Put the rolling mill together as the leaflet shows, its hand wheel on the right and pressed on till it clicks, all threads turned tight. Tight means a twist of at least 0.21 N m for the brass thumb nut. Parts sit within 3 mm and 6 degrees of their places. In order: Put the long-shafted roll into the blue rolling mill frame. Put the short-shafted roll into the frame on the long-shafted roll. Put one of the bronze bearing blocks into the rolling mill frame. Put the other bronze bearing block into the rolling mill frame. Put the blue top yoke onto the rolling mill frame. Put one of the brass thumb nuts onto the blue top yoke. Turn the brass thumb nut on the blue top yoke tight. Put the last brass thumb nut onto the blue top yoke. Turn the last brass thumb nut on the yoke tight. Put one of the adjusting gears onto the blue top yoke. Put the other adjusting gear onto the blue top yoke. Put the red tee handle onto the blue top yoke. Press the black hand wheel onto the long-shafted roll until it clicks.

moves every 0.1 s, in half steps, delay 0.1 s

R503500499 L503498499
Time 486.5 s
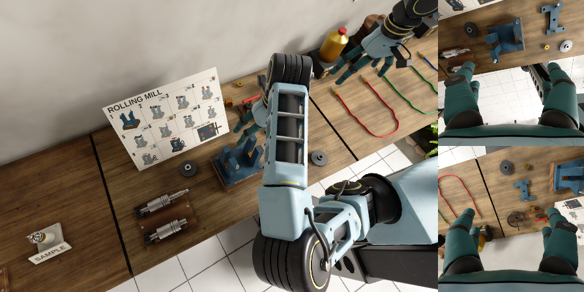C566 R602624365500600500403500477112t519434631i519566631m481566631r481434631e674586345 L533636323500600500597500524112t519566631i519434631m481434631r481566631e530596248

B500504504
B498514513
B496528526
R492498491 B494539537
B493547545
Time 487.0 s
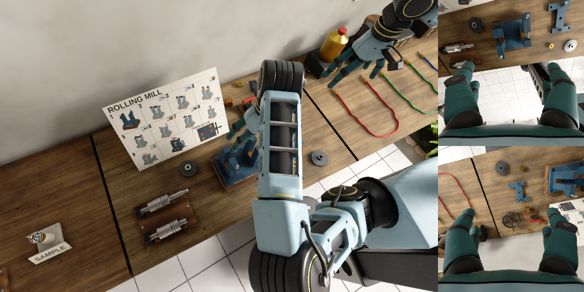C566 R588624360500600499404499471112t519434631i519566631m481566631r481434631e660586343 L522635313500600500595501530112t519566631i519434631m481434631r481566631e523596237

B493549547
B494546543
B495537535
B496525524
B499511512
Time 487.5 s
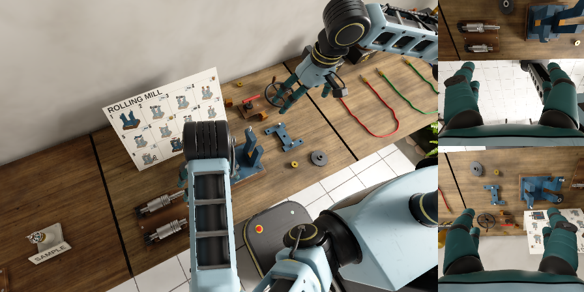C566 R555624341501600500409501458112t519434631i519566631m481566631r481434631e631586337 L496636286501600500590499543112t519566631i519434631m481434631r481566631e509595213

B507502503
B517499499
B523499499
B519500500
hold
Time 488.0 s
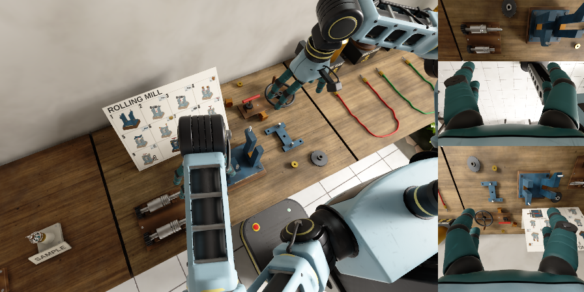C566 R552624349500600499410500457112t519434631i519566631m481566631r481434631e626587343 L493636294500600500590500543112t519566631i519434631m481434631r481566631e506596219

L504498489
hold
hold
hold
hold
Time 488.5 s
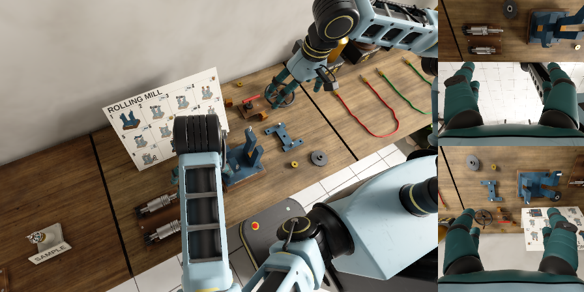C566 R553623347500600500410500457112t519434631i519566631m481566631r481434631e626586344 L494636292500600500590500543112t519566631i519434631m481434631r481566631e506596219

hold
hold
hold
hold
hold
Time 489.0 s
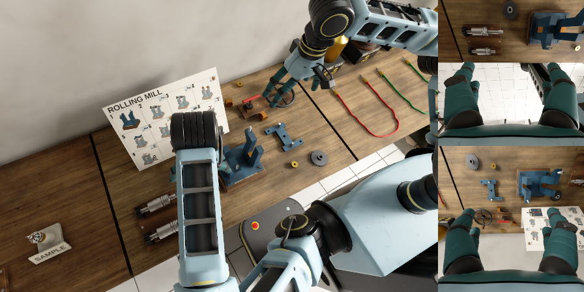C566 R552624348500600500410500457112t519434631i519566631m481566631r481434631e627586344 L493636292500600500590500543112t519566631i519434631m481434631r481566631e506596219

hold
hold
R512500508 L496510499500492500500
R525502521 L489524496500482500500t500494500i500506500m500506500r500494500
R547506544 L472552495500466500500t500488500i500512500m500512500r500488500
